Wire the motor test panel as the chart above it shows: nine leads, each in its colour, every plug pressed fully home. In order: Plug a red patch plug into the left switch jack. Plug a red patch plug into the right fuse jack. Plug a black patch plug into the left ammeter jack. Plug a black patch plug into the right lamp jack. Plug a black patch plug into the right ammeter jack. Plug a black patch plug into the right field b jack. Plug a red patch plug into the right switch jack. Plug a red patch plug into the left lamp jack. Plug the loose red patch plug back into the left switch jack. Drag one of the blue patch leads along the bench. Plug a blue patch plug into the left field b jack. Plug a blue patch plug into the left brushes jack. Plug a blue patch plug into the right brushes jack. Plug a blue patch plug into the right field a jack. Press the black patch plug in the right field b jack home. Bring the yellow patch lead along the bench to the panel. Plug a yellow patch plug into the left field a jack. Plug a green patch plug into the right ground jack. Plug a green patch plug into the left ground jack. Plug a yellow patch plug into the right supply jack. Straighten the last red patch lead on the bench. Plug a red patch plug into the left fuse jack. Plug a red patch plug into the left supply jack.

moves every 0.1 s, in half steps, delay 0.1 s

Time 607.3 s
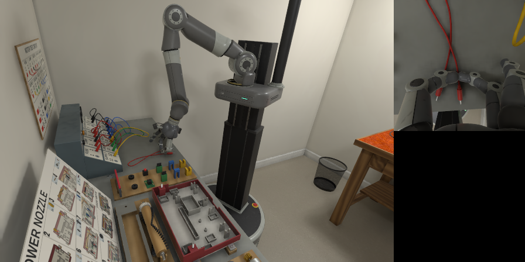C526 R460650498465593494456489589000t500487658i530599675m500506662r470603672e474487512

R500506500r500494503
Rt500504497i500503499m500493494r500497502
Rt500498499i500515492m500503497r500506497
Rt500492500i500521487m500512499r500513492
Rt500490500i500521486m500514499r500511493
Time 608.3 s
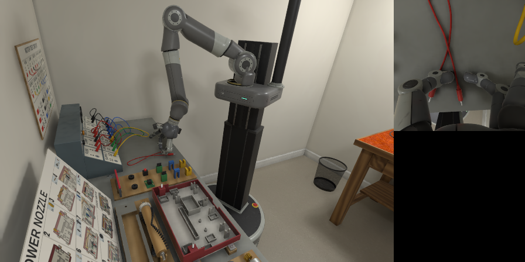C526 R460651499466594492456491589021t500476657i530624658m500520660r470624658e473488514

R502480499
R503468496t500502501
R504462491
R506466490504504491500
R510474493511510477500t500502500
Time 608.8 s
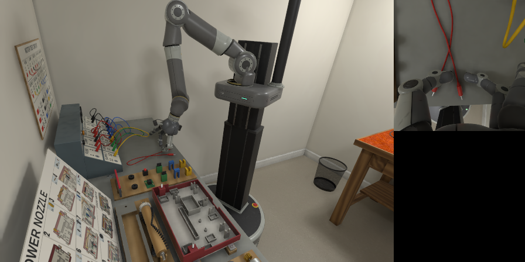C526 R460644498465593492456491589021t500476658i530625657m500520660r470625657e477482514

R510480493514512470500
R509482491513512473500
R508482489511512474500
R508484489511510474500
R509484491513510473500
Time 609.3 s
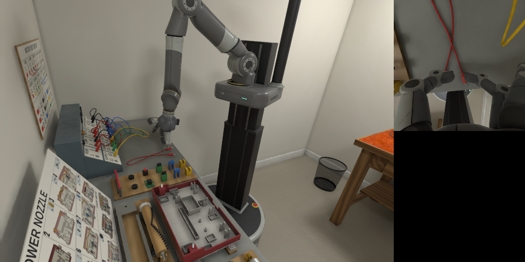C526 R464639496488599504463492593019t500478658i530625657m500520660r470625657e489473494

R509482491514512470500e541518409
R509480491516512469500e530526426
R510480493518512469500
R510480493517514467500
R512480492515514468500
